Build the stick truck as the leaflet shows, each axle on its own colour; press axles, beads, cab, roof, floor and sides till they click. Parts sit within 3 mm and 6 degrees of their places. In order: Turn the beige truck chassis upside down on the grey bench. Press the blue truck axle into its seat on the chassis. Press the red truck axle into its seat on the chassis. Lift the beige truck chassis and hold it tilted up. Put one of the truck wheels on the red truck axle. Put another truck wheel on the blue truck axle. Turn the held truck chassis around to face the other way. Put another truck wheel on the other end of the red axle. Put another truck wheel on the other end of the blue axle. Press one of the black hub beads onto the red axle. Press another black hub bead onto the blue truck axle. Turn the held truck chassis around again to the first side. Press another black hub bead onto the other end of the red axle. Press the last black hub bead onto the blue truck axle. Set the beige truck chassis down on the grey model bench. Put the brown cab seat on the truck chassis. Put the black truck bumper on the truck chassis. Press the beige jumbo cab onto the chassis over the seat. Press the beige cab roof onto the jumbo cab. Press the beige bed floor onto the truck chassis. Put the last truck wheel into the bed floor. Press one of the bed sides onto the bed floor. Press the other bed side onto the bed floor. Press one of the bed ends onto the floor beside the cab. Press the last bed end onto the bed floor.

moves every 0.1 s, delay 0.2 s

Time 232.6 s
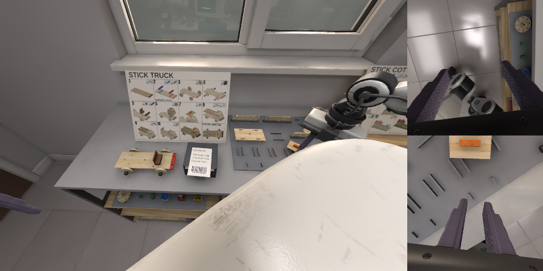C549 R591605316499600500566501424026e629520256 L399590255500600499502501600087e376527185 E467549

R562504499500532499500e497499484
R559504499500530499500e498500491
R550505499500525499500e500503496
R538507499500519499500
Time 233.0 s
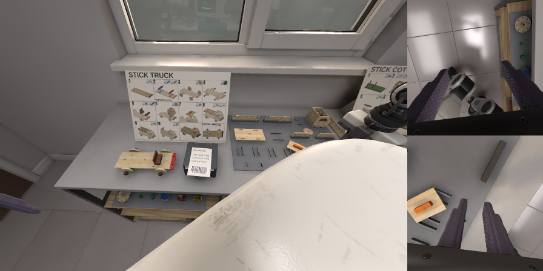C549 R619607316499600500523500403026e627519244 L399590255500600499502501600087e376527185 E467549

R523511500500511499500
R511515501500505499500
R504513501500502499500
R501509500
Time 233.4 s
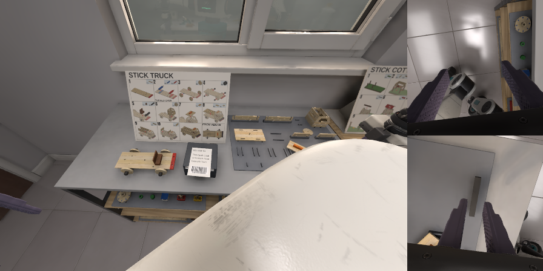C549 R633612315499600500498500400026e628521244 L399590255500600499502501600087e376527185 E467549

hold
R500501500
hold
hold
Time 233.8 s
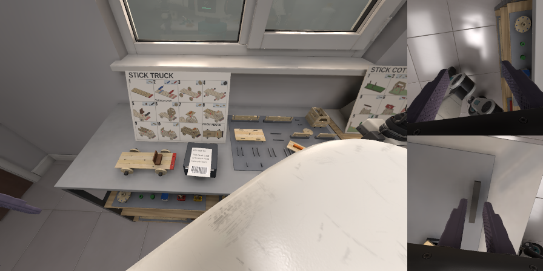C549 R634615315500600500497500400026e628522245 L399590255500600499502501600087e376527185 E467549

R500502500
R500505500
R500509501
R501512501
R501510501
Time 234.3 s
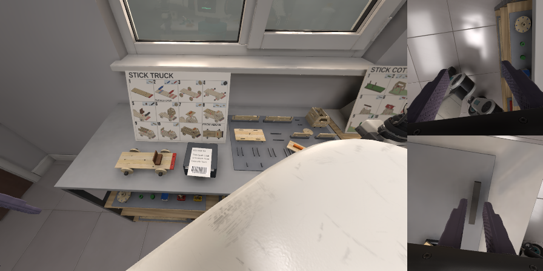C549 R634616315500600500497500400026e628522245 L399590255500600499502501600087e376527185 E467549

R501506500
R500503500
hold
hold
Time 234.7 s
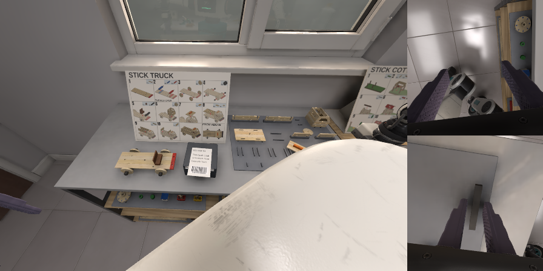C549 R634620316500600500497500400026e629523247 L399590255500600499502501600087e376527185 E467549

R500500500500500500474
hold
hold
hold
hold
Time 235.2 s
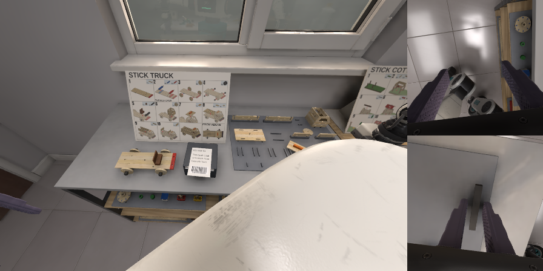C549 R634620316500600500497500400014e629523247 L399590255500600499502501600087e376527185 E467549

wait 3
R500493500e499500495
R500485500e498497493
R499473500e497492492
R496465500500499500500e497490493
